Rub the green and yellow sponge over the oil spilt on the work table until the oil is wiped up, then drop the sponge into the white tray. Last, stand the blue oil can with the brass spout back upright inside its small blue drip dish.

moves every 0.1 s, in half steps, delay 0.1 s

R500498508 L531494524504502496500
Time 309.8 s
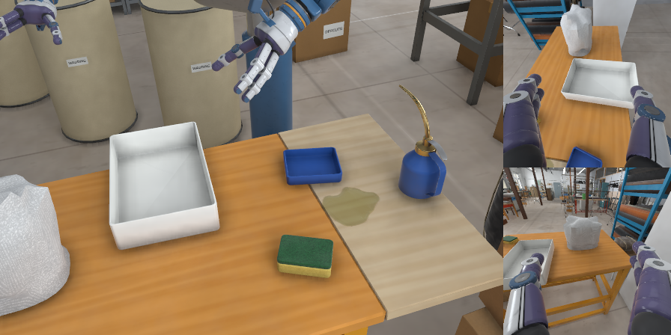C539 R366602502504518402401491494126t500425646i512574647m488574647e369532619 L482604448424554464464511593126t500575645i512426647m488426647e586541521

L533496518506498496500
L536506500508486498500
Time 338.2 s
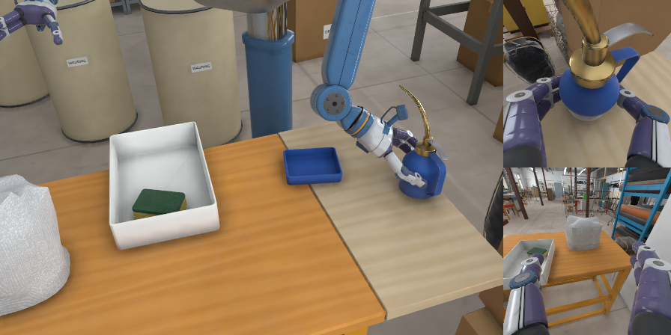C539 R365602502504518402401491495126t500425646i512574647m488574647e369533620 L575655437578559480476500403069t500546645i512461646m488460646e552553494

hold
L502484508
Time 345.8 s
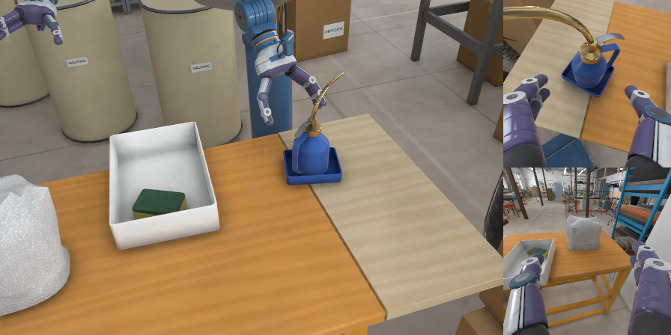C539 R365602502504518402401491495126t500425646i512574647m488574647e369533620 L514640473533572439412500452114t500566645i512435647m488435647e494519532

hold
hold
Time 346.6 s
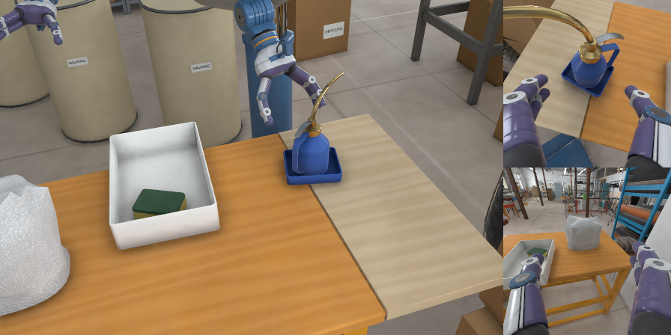C539 R365602502504518402401491495126t500425646i512574647m488574647e369533620 L514640473533572439412500452114t500566645i512435647m488435647e494519533

done
